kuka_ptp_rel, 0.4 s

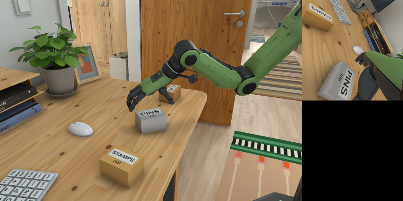R joints 23 19 100 -89 0, 569 -335 853, -7 -30 -95, 99 -14 -3, 96, tips 15 -28 114, 21 121 115, 4 122 116, -13 122 112. Torso joints 653. Camera 852 339 1224, -35 -83 -43, -92 39 0

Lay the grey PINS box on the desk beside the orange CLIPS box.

PTP_REL {A1 1.44, A2 -0.94, A3 -2.12, A4 -0.41, A5 -1.89}
GRIP(95.7)
